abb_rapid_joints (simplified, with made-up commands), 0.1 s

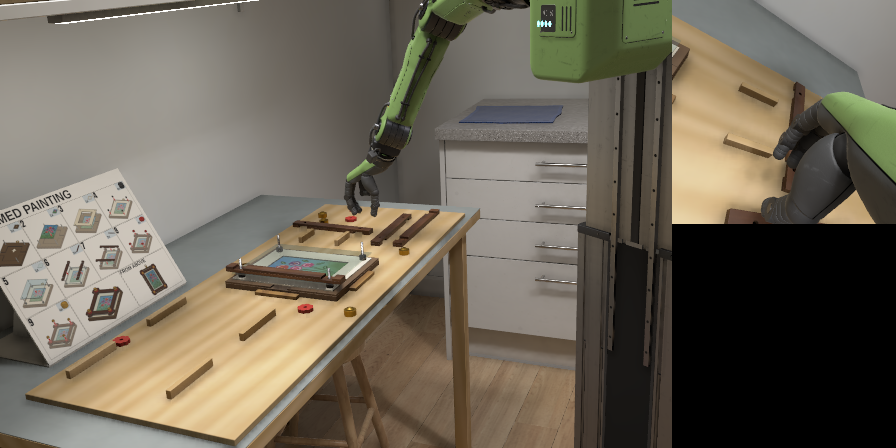R joints -65 68 71 -19 132, 70 -687 96, -6 1 -100, 29 -96 -3, 38, tips 15 20 125, 24 74 126, 6 73 125, -10 40 66. Torso joints 887. Base. Camera 1030 890 648, -46 -83 -30, -86 50 -7
MoveAbsJ [-64.7,67.6,71.3,-19.1,132.1], v10, fine, tool0;
g_MoveTo 38.3;
Set_thumb [14.9,20.2,124.5];
Set_index [24.1,73.6,125.6];
Set_middle [6.4,73.4,125.1];
Set_ring [-9.8,40.4,65.7];
Set_torso [887.2];
Set_base [0.0,0.0,0.0];

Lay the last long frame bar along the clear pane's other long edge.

MoveAbsJ [-65.1,67.9,71.5,-19.2,132.4], v40, fine, tool0;
g_MoveTo 38.4;
Set_thumb [15.0,20.6,124.5];
Set_middle [6.4,72.7,125.1];
Set_ring [-9.8,40.4,65.8];
Set_base [-24.0,-0.2,0.9];
